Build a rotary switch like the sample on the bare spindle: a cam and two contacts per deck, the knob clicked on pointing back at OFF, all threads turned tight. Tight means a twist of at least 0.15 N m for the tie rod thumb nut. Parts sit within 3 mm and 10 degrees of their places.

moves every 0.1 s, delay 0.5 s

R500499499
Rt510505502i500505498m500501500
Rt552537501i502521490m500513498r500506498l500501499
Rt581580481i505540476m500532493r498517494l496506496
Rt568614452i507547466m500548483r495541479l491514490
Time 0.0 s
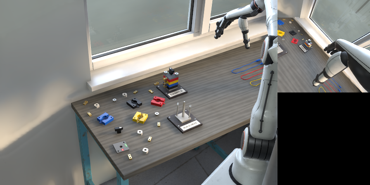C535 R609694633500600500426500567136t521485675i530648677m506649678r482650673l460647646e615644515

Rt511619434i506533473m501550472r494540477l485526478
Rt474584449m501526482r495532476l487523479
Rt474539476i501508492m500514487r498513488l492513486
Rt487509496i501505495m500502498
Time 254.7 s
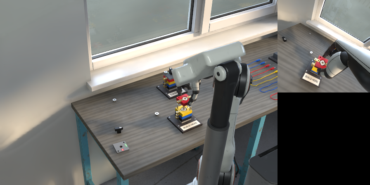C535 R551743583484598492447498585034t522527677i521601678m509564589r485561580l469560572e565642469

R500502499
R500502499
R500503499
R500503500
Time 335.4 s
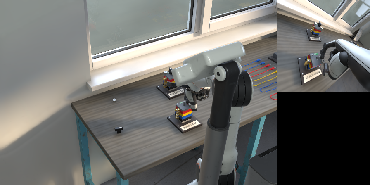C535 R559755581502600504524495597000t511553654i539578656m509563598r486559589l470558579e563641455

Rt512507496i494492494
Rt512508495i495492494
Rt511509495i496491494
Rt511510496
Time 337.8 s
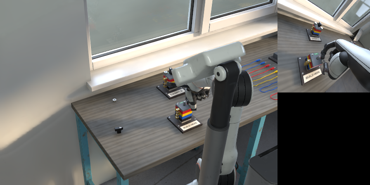C535 R559755581503600504523495597000t512553654i536578657m509563598r486559589l470558579e563641455

Rt511507497i500492496
Rt510501498i500498498
Rt510494500i499504500
Rt509493500i498506500
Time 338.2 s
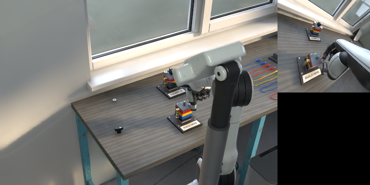C535 R560755581503600504524495597000t516551654i528581657m509563598r486559589l470558579e563641456

hold
Rt500498500i500502500
Rt499499500
hold
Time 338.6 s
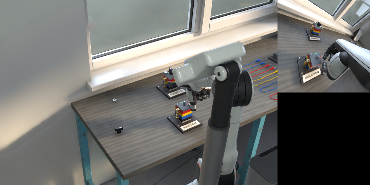C535 R560755581502600504523496597002t519549654i526582657m509563598r486559589l470558579e563641456

Rm500500501
Rt499502500i499502499m500500503r499500503l500499502
Rr500498505
Rt499500501i499503500m500500503l500499502
Rt500498501m500500503r500499502l500500502
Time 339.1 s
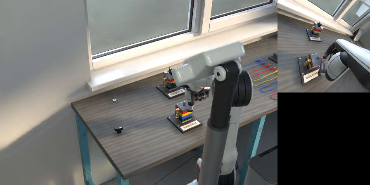C535 R559755581502600504524495597011t525543654i525587657m509563598r486559589l470558579e562641455

Rl500500502
R500501500t500499500m500500502l500500502
Rm500499502
Rl501499501
R501500499l501499501
hold
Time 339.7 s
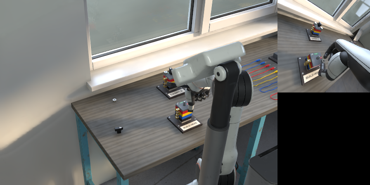C535 R559755581502600504524495597012t524544655i525590657m509563602r486557593l469556582e563641455

R500500500
R500500500
R500501500
hold
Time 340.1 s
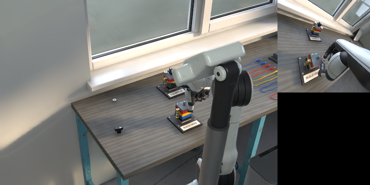C535 R559755581502600504524495597013t524542655i524591657m509562605r486557593l469556584e563641456

hold
hold
hold
hold
hold
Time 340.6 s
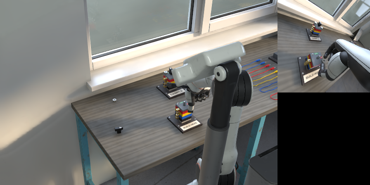C535 R559755581502600504524495597013t524543654i524591657m509562605r486557593l470555585e563641456

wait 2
Rt500505500i501494499
Ri501494500
Ri501495500
Rt500498500i500499500
Rt500501499i500497498m500500499r500501499l500500499
Rt501504498i501493496m500500495r500500496l501500496
Rt501507497i502491495r500500496
R500501499m500500495r500500496l501501496
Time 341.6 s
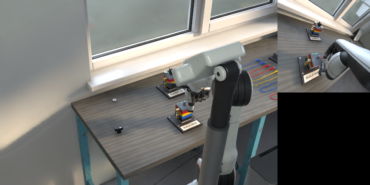C535 R559756581502600504524495597007t524546654i525587657m509562605r486557593l470555585e562641456

Rt501508497i502491496m500500496r500500496l501501496
R500499500t500507498m500500496r500500496
Rt500507498m500500496r500501496l500501497
Rm500500496r500501496l500501497
Rm500500496r499501496l500501497
Rm500500496r499501497l500501497
